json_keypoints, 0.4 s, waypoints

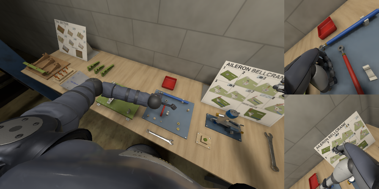R 462 -384 359, 58 69 -43, 63 -72 -29, 96, tips 15 -12 123, 21 106 124, 4 106 125, -13 107 122, -28 104 102. L 469 12 -1, 0 0 -100, -100 4 0, 2, tips 18 -33 106, 19 -57 108, 6 -43 67, -10 -40 60, -21 -40 54. Base. Head 17 56. Camera 119 20 612, 54 16 -83, 29 -96 0
{"right": {"points": [391.9, -466.8, 410.3, 425.1, -342.5, 375.5, 498.4, -425.7, 341.5], "thumb": [14.9, -12.0, 123.1], "index": [21.1, 105.6, 124.2], "middle": [3.9, 106.3, 125.3], "ring": [-12.5, 106.7, 121.6], "little": [-28.2, 104.4, 102.2]}, "left": {"points": [469.4, 11.5, 119.2, 458.4, 12.0, -0.8, 480.3, 11.2, -0.8], "thumb": [17.7, -33.5, 106.5], "index": [18.8, -57.2, 108.3], "middle": [6.4, -43.4, 66.8], "ring": [-9.6, -40.0, 59.6], "little": [-21.1, -39.6, 54.2]}, "base": [0.0, 0.0, 0.000], "head": [0.293, 0.972]}

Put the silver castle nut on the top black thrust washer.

{"right": {"points": [392.4, -467.0, 410.3, 424.7, -342.5, 375.4, 498.6, -425.2, 341.4]}, "left": {"points": [465.8, 47.9, 160.7, 455.9, 46.7, 40.7, 475.7, 49.2, 40.7], "thumb": [17.8, -38.4, 104.1], "index": [19.7, -51.5, 105.5], "middle": [6.4, -44.4, 63.1], "ring": [-10.6, -41.7, 56.1], "little": [-21.4, -41.4, 51.0]}, "base": [-0.1, 0.0, 0.000]}
